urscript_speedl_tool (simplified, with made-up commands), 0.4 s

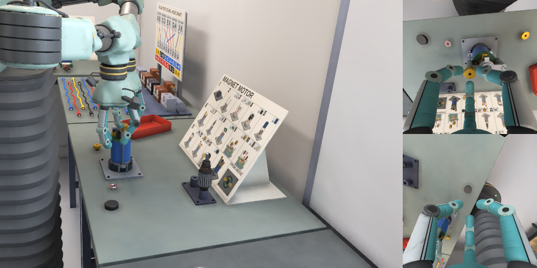R -178 378 913, 0 100 0, -98 0 -20, 30, tips 0 -23 147, 20 11 147, -19 11 146. L -189 405 1121, 0 100 0, -73 0 69, 29, tips 0 23 147, 20 -11 146, -20 -11 147. Base. Camera 1378, 3 36 93, 100 -8 0

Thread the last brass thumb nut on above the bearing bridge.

right: speedl(in_tool([0.000, 0.000, 0.000, 0.00, 0.00, 0.00]), a=5)
right: rq_move(202)
right: set_thumb([0.000, 0.000, 0.000])
right: set_index([0.000, 0.000, 0.000])
right: set_middle([0.000, 0.000, 0.000])
left: speedl(in_tool([-0.008, 0.036, -0.034, 0.00, 0.00, -1.04]), a=5)
left: rq_move(195)
left: set_thumb([0.000, 0.004, 0.000])
left: set_index([0.004, -0.002, 0.000])
left: set_middle([-0.004, -0.003, 0.000])
set_base([0.000, 0.000, 0.000])
